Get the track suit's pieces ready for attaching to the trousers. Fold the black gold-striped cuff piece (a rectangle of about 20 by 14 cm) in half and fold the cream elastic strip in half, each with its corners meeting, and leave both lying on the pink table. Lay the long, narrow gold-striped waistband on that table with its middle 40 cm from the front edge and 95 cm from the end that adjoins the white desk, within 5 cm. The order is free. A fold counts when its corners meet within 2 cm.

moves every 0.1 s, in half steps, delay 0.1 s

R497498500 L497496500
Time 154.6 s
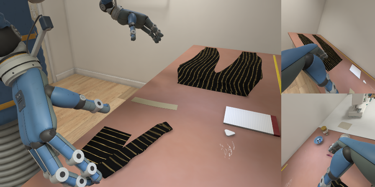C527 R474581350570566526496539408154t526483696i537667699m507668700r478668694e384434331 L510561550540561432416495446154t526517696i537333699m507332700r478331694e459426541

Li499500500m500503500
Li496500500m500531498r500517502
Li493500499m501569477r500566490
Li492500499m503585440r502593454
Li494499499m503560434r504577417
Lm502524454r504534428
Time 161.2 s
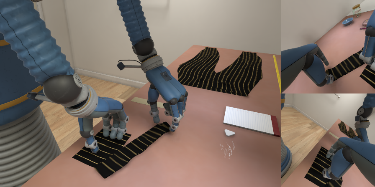C527 R466618394501600502544498590058t526533698i537617700m507617700r478617694e408455355 L525618419501600499429502570032t527466697i527385699m511430620r482435607e460453454

R494496500 L493494498
hold
R494496500
L496494498
hold
hold
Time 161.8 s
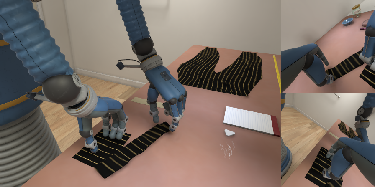C527 R466618394501600502544498590058t526533698i537617700m507617700r478617694e407455354 L524618419501600499429502570032t527466697i527385699m511430620r482435607e460453454

R493498504500500503500 L493498507
R488500511498500504500 L488498514501502501500
R484500515498500507500 L486500521
R484500518 L486498521
L488498517
R491498508
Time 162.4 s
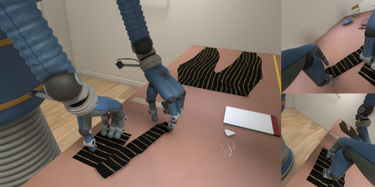C527 R464618396498600501544500590058t526533698i537617700m507617700r478617694e408455358 L523618422501600499429501571032t527466697i527385699m511430620r482435607e460452455

R494498503
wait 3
R497496500 L497498500
hold
R497500500e507516502 L496504498
R497506500e507520499 L496508498
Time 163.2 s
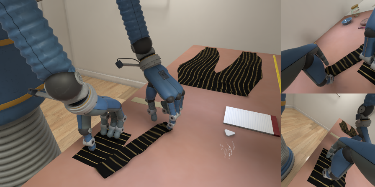C527 R463619397498600501544500590058t526533698i537617700m507617700r478617694e408455358 L522618423500600499429501571032t527466697i527385699m511430620r482435607e461452455

R497512500e510526499 L496512498
R499514499e510528499 L497512500
R499514499e510526502 L497512500
R496514498e510526502 L497512500501500499500
R494514500e510526502 L497512500
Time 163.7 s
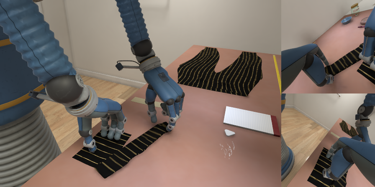C527 R464620397498600501544500590058t526533698i537617700m507617700r478617694e409457358 L522621423500600499430501571032t527466697i527385699m511430620r482435607e461454454

R494514500e510526502 L497512500
R497514500e510526499 L497514500
R499514499e510526502 L497514500
R497496500 L497496500t500500501
Rt501501500
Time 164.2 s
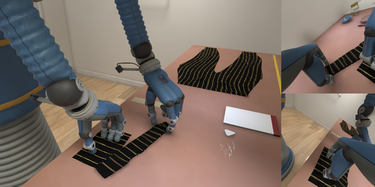C527 R463623397498600501544500590058t526532698i537616700m507617699r478617694e410459357 L522623423501600500430501571033t527466697i527385699m511430620r482435607e461456453

Li500499501
hold
R496496498500500500500 Lt499500500
hold
R497500500 Lt499494500i500507500
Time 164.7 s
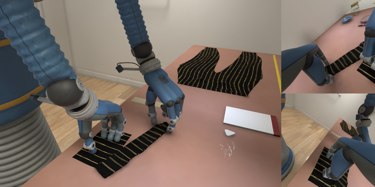C527 R463623397498600501544500590058t527533698i537616700m507617699r478617694e409458357 L522622423501600500429501571033t527466698i527385700m511430620r482435607e461456454

R497502500 L496500498t500494500
R497504500 Lt500494500i501507500
Lt500494500i501507500
Li501507500
Lt500495499i501508499
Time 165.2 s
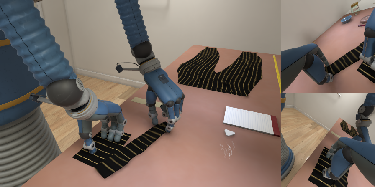C527 R463623397498600501544500590057t527533698i537616700m507617699r478617694e410458357 L522622422501600500429501571023t526459698i528391701m511430620r482435607e461456453

Rt499500500i500501500 Lt500494499i501508499
Lt500495500i501507500
hold
Lt500497500i500506500
Lt500495500i501508499
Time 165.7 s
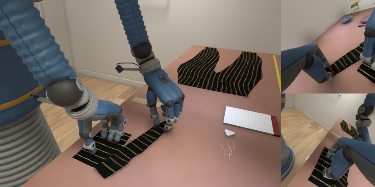C527 R463623397498600501544500590058t527533698i537616700m507617699r478617694e410458357 L522622422501600499430501571012t526452698i529400701m511430620r482435607e461456453

Lt500495500i501508499
Lt500495500i501507500
Lt500494500i501506500
Rt499499501m500501501 Lt500494500i501506500
Lt500494499i501508499
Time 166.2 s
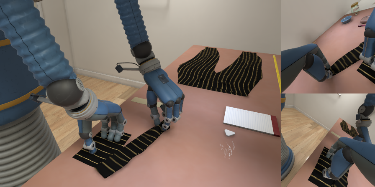C527 R463623397498600501544500590058t526533698i537616700m507617699r478617694e410458357 L522622422501600500430501571002t527447698i530408701m511430620r482435607e461456453

Lt500493499i501508499
Rt499499500 Li501508499
Li500502499
Lt500494498i501509497m500500499r500500499
Rm499502501 Lt501482495i503518494m500500496r500500496
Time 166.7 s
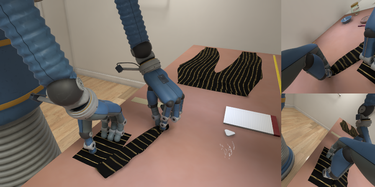C527 R463623397498600501544500590058t526533698i537617700m507616700r478617694e410458358 L522622422501600500430501571000t527442699i530415701m511430620r482435607e461456453

Rt499499499 Lt503471490i505527489m500501495r500500495
Lt503468489i505529488m500501495r500500495
Rm500502500 Lt503468489m500500495r500500495
Li505529488m500500495r500500495
Lm500500495r500499496
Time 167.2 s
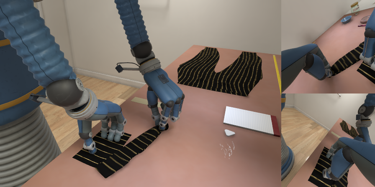C527 R463623397498600501543500590058t526532698i537617700m507616699r478617694e409459357 L522622422501600500430501571000t527442699i532417700m511431613r482435600e461456453

Rt500500501m500502501 Lm500500495r500499496
Lm500500495r500499496
Lm500500495r500499496
Lm500499496r500499497
Lr500498498
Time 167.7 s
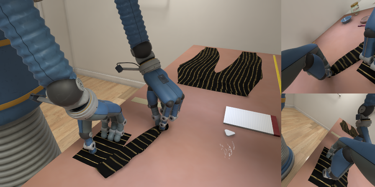C527 R463623397498600501544500590058t526533698i537617700m507617699r478617694e410458358 L522622422501600500430501571000t527441699i531417700m511430605r482434593e461456453

Rt501500500 Lm500498498r499498498
hold
hold
Rm501501501
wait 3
R496504498
hold
Rm499501501
Rt499499499
hold
hold
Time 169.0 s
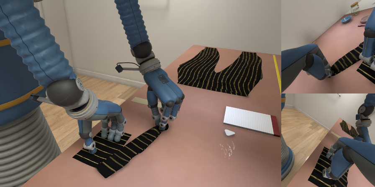C527 R464623397498600501544500590058t527533698i537617700m507617700r478617694e410458357 L522622422501600500430501571000t527441699i531417700m511428601r481431590e461456453

hold
Rt500501501
hold
hold
Rm500502500
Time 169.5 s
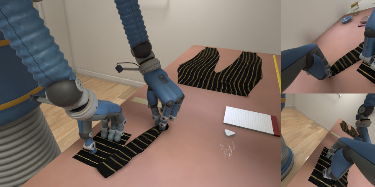C527 R464623397498600501543499590058t526532698i537617700m507617700r478617694e409459357 L522622422501600500430501571000t527441699i531417700m511428601r481431590e461456453

hold
hold
hold
hold
Ri500499500
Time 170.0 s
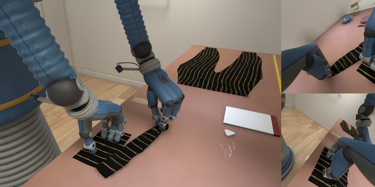C527 R464623397498600501543500590058t526533698i537616700m507617699r478617694e410458358 L522622422501600500430501571000t527441699i531417700m511428601r481431590e461456453

hold
Rt500499500m500501501
hold
hold
Rm500501501
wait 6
Rt500499499
hold
hold
hold
Rt500501501i500501500
hold
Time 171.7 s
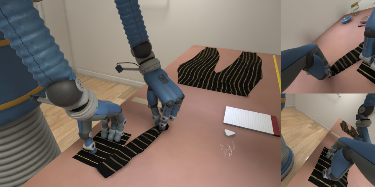C527 R464623397498600501543499590058t526532697i537616700m507617700r478617694e409459357 L522622422501600500430501571000t527441699i531417700m511428601r481431590e461456453

hold
Rm499501500
hold
hold
hold
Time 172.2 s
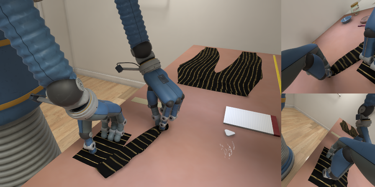C527 R464623397498600501543500590058t526533698i537617700m507617699r478617694e410458357 L522622422501600500430501571000t527441699i531417700m511428601r481431590e461456453

hold
Ri500499500m500501501
hold
Rm501500501
hold
L499500501t503470489i505530488
L503490503497500497500t503471490i505528489
L510474507493500493500t503472490i505527489
Rt499499500 L524454514488500490500t503472491
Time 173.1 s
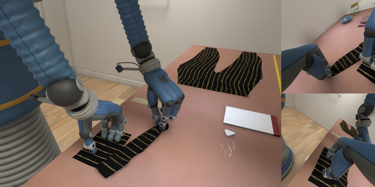C527 R464623397498600501544500590058t527533698i537616700m507617700r478617694e410458357 L522622422501600499430501571000t526442699i531417700m511428601r481431590e461456453

L539436518482502484500t503473491i505525490
L560432526479500481500
Rm500501500 L582440533477496478500i504524491
L602454542478494477500
L617466544477492475500
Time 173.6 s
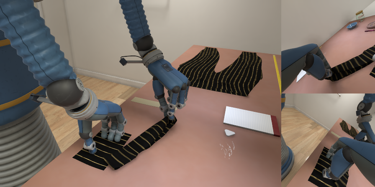C527 R464623397498600501544500590058t527533698i537616700m507617700r478617694e409458357 L531612425511599489430515570000t526443699i531418700m511428601r481431590e463452459

L627474549477490475500i504524491
Ri500501500 L630476552476490474500t502473491e558568563
Rm499501501 L629480557476490474500
L626484566476490471500
L623490574478488474500
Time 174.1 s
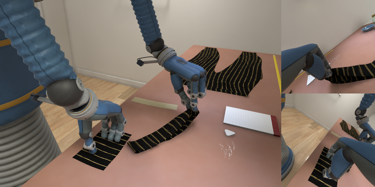C527 R464623397498600501544500590058t526533698i537617700m507617699r478617694e409458357 L555607433526593476431536563000t526442699i531418700m511428601r481431590e473459471

L620496582482488478500
L614502591488488484500
L608506599492488488500
L599512607495488491500
Rm500502501 L593516613496488493500
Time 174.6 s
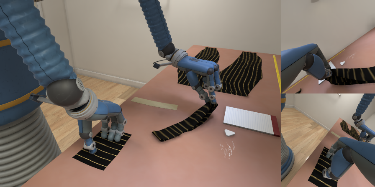C527 R464623397498600501543500590058t526533698i537617700m507617700r478617694e409458357 L580607450539586468432550553000t526442699i531418700m511428601r481431590e481472485

L588520615496486493500
Rt500500499 L583520614496486493500e523588563
Rm501502501 L573524602e518590552
L560526586500492494500e514588544
Rt500500501 L548532570500494494500
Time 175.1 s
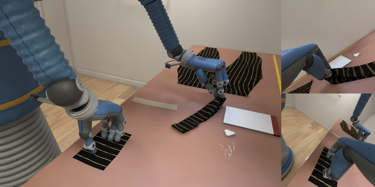C527 R464623397498600501544500590058t526533697i537617700m507617700r478617694e409458357 L597612470543585468430553547000t526442699i531418700m511428601r481431590e486484498

Rt500500501 L540536558
L532538547
Rm499502500 L527534538500496497500
L516524526
hold
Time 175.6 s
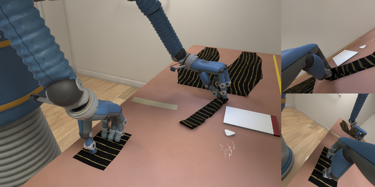C527 R464623397498600501544500590058t526533698i537617700m507617700r478617694e409458357 L604619480545584469430554547000t526442699i531418700m511428601r481431590e488497505

hold
hold
Ri500499500m500501501
Rt500499500 L497502500
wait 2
Rt500499500m500501501
hold
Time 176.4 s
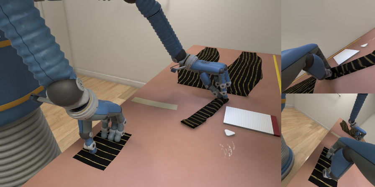C527 R464623397498600501543500590058t526533698i537616700m507617700r478617694e409459357 L606620482546584470430555546000t526442699i531418700m511428601r481431590e488500506

hold
Rm500501501
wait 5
Rm501501500
hold
hold
Rt501499501
Ri500501500
Rm500500501
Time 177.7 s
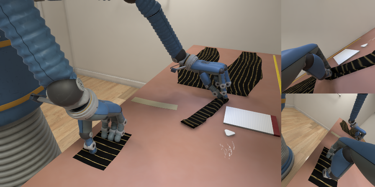C527 R464623397498600501544500590058t526533698i537616700m508617699r478617694e409459357 L606620482546584470430555546000t526442699i531418700m511428601r481431590e488500506

Rt500498500m499500501
hold
hold
hold
hold
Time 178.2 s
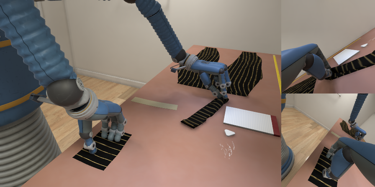C527 R464623397498600501543500590058t526533698i537617700m507617700r478617694e409459357 L606620482546584470430555546000t526442699i531418700m511428601r481431590e488500506

hold
hold
hold
hold
hold
Rm500501500
hold
hold
hold
Ri500499500
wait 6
Rt500499500
hold
Rm500501501
hold
hold
hold
hold
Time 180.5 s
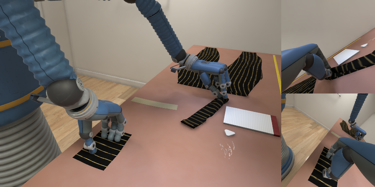C527 R464623397498600501543500590058t526533698i537616700m507617700r478617694e409459357 L606620482546584470430555546000t526442699i531418700m511428601r481431590e488500506

L496498501t502480493i503517493m500500502r500500501
L494496500t501499498i499495500m500501508r501502507
L494492500t500521500i496474500m500501509r501502508
L494486500t500527501i496469500m500502513r501504512
L494484500t500529500i497473499m500503508r500502510
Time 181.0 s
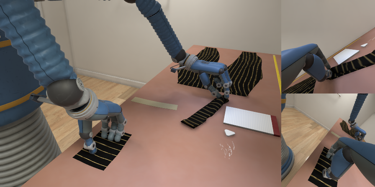C527 R464623397498600501543500590058t526533698i537616700m507617700r478617694e409459357 L606620482546583470430555546006t527447697i529402700m511429610r482434597e488500506

L491490503t500524500m500502506r500501507
L488490505t500520500m500499503
L483484508t500517500
L474472513m500498502
L464460514t500511501
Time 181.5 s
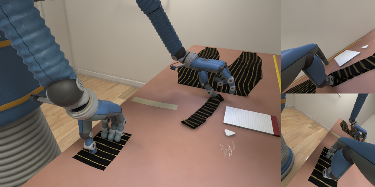C527 R464623397498600501543500590058t526533698i537616700m507617700r478617694e409459357 L605616482546584470430555546040t527472696i527383699m511430619r482435606e488496506

L449456512501498501500t500505501
L429454506501498504500t500496501
L400462495503494506500t500489501
L374472488503494509500t500489501
L355476482504492510500t500493500
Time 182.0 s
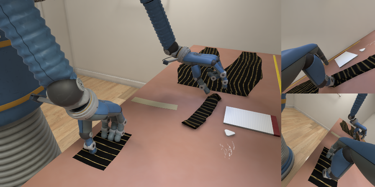C527 R464623397498600501543500590058t526532698i537616700m507617700r478617694e409459357 L594610485546584472428554544040t527472698i527382699m511430619r482435606e487483505

L345480480505492512500e479420454
L341482478504490513500e476424448
Rt501500500 L340482477504492513500
L338482478505492514500
L338484481505492514500
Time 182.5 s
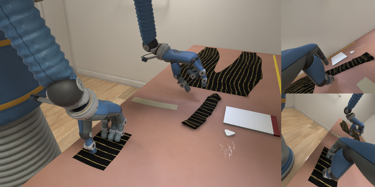C527 R464623397498600501543500590058t526533698i537616700m507617700r478617694e409459357 L568606482545586477423550540036t527467698i527382699m511430619r482435606e482466497

L339482480505490514500
L339482480504490513500
L338484478504490513500
L341486478505492514500
L354498477506492519500
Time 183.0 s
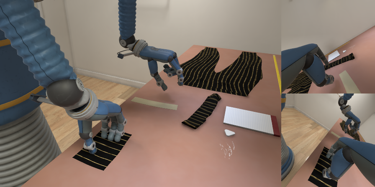C527 R464623397498600501543500590058t527533698i537616700m507617700r478617694e409459357 L536603479541590483417544535036t527467698i527382699m511430619r482435606e477455488

L374512475509492524500
L417534476511494533500
L460550474514498542500
R496506498t500501500 L501562477515500549500
R496510498t500500501 L525566480517500550500
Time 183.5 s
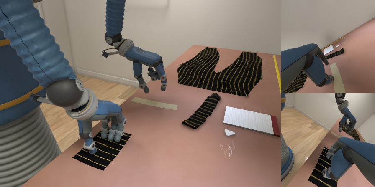C527 R464623397498600501543500590058t527533698i537616700m507617700r478617694e410459357 L517609475526596491409527532036t527467698i527382699m511430619r482435606e472450480

Rt500500501 L529554484514500542500
Rt500500499m499500500 L525538488512500530500
R496510498t500500499 L514518492
L507506496
Ri500501500m500501501
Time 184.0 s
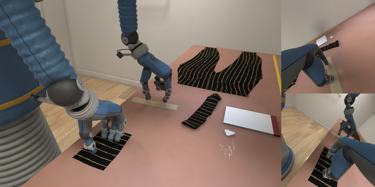C527 R464623397498600501543500590058t526532697i537616700m506616699r478617694e410459357 L521619473501600498406502534036t527467698i527382699m511430619r482435606e471447481

L499498499501500499500
Rt500501501
hold
hold
R496492498 L494504497
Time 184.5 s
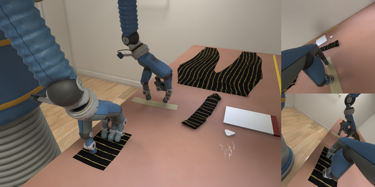C527 R464623397498600501544500590058t527533698i537617700m507617699r478617694e410459357 L521619473501600499406501534036t527467698i527382699m511430619r482435606e471448481

R496476498m501501501 L490510495501500501500
R496462496497506494500 L489516497
R496452493493512487500 L492516497
R495456491492516483500m500499499 L493512498
R493464490492516483500e463480422 L493510498
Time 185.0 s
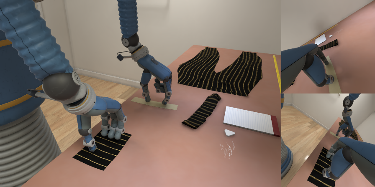C527 R464619396500600499545501589058t527533698i537617700m508618700r478617694e408455356 L520622473500600500406501534036t527467698i527382699m511430619r482435606e472449479

R495472491494514484500e470492432 L496508498
R495476491494512484500t500499500e479492460 L497506500
R493476495495512486500e488484490 L497508500
R489476497494512484500e504464554
R489474494489516483500e512450601 Li499501501
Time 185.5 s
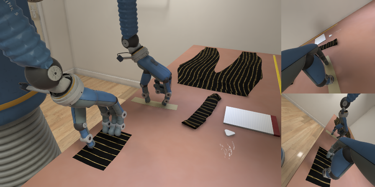C527 R464613394511599493554500584058t527533698i537617700m507617699r478617694e401450344 L520623473500600500406500534036t526468698i527383699m511430619r482435606e472451479

R490472490487518480500
R495466486484522477500e512454639
R498464480483524472500e508462632 Lt501498500
R498466480483524475500e504472608
R498472483484520480500e503484579 Li500499500
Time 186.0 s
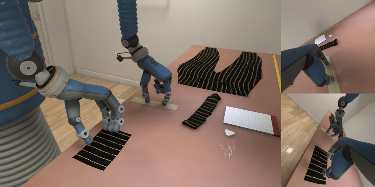C527 R464608392523596485564497577058t527533698i537617700m507617699r478617694e403439367 L520623473501600500406501534036t526468698i527384700m511430619r482435606e472451479

R498482489e501492548
R497490494 Lt501498501
hold
hold
R497496500500500500500
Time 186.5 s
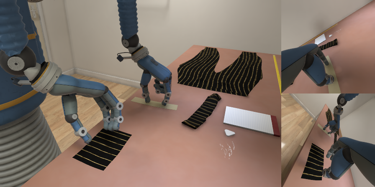C527 R465604389530593476570496571058t527533698i537617700m507617699r478617694e403437378 L520622473500600500406500534035t526468699i527384700m511430620r482435606e472450479

Lt500498500i499499500
Lt500493499i500503500
Lt500492499i500505500
L496510501
Lt501495500i501506500
Lt501495500i501506500
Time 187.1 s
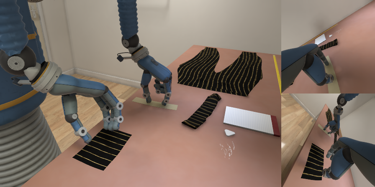C527 R465604389530593476570496571058t527533698i537617700m507617699r478617694e402437378 L520622473501600500406501534030t526463698i527385700m511430620r482435606e472451479

Li501506500
Lt500495500i500506500
Lt500495500i500507500
R497498500 Lt500495500i501508500
Lt500494500i501508500
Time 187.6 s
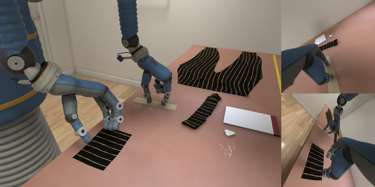C527 R465604389530593476570496571058t527533698i537617700m507617699r478617694e402437378 L520622473501600500406501534024t526460698i527390701m511430620r482435606e472451479

Li501509499
Lt500494499i501510499
Lt500494499i501509499
Lt501494500i501507500
Li501506500
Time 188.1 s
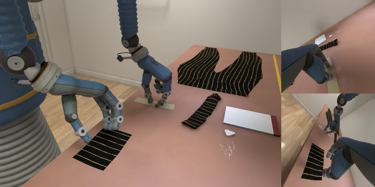C527 R465604389530593476570496571058t527533698i537617700m507617699r478617694e402437378 L521622472501600499406501534013t526454698i529400700m511430620r482435606e472451479

Lt501496500i501507500
Lt500494499i501508499
Lt500493499i501509499
Lt500495500i501509499
Lt500497500i501509499
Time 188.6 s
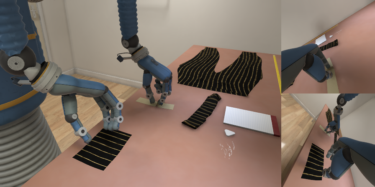C527 R465604389530593476570496571058t527533698i537617700m507617699r478617694e402437378 L521622472502600499406502534003t526447698i529406701m511430620r482435606e472451479

Lt500497500i501509499
Lt500496500i501509498
Lt500496500i501508498
Lt500496500
Lt501498500
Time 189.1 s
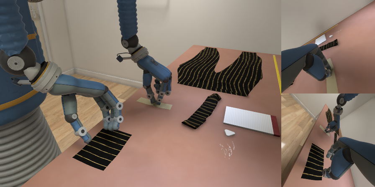C527 R464604389530593476570496571058t527533698i537617700m507617699r478617694e402437378 L520622473502600499406502534000t526441698i530415701m511430620r482435606e472451479

Lt501492498i502511497m500501496r500500497
Lt502486495i503518494m500501495r500500495
Lt502484495i504520493m500501495r500500495
Lm500500495r500500495
Lt502482495i503518494m500500495r500500495
